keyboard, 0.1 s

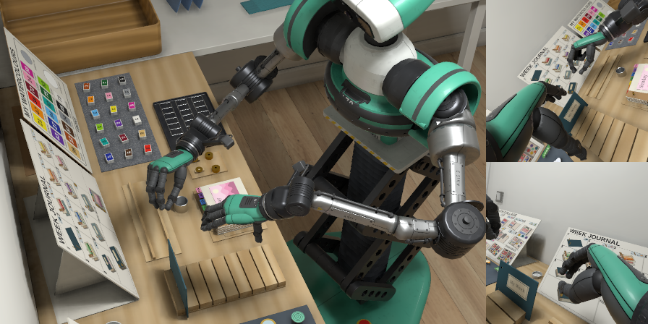R -172 1390 1277, -17 69 -70, -66 -61 -44, 10, tips 15 35 124, 24 60 125, 6 60 125, -10 40 65, -21 39 59. L -10 1347 1167, -21 98 8, 93 22 -29, 96, tips 15 12 123, 21 -106 124, 4 -106 125, -13 -107 122, -28 -104 102. Base. Camera 1553, 1 70 71, 100 -1 0

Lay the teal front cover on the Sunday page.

R> a1 f3 s3 k2 l4 x4 thumb 0 4 -1 index -1 -1 -1 middle 0 -1 -1 ring 0 0 -1 little 0 0 -2
